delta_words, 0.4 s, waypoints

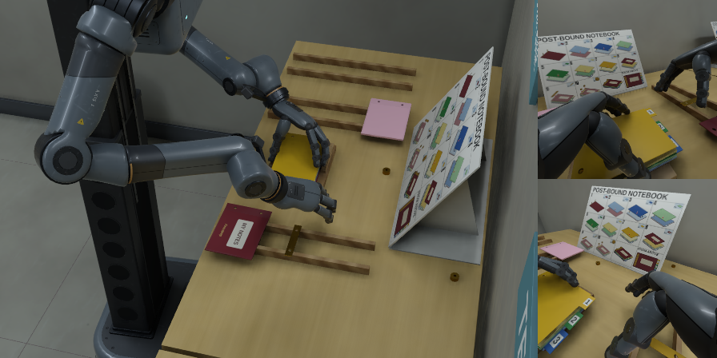R 50 1221 1270, 0 88 48, 100 4 -9, 96, tips 17 -11 122, 29 102 125, 6 105 125, -18 105 121. L 42 1237 1433, -4 85 -53, -94 14 30, 96, tips 18 13 122, 28 -97 125, 6 -106 125, -18 -103 121. Base. Camera 1288, -1 67 74, 100 2 0

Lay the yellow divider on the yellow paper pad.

R left 51 up 5 near 10 tipaway 2 cw 5 tipright 5t500497499i500506497m500504499r500503499 L down 3 close 13t499497501i501499500m500502500r500502501 B500500500
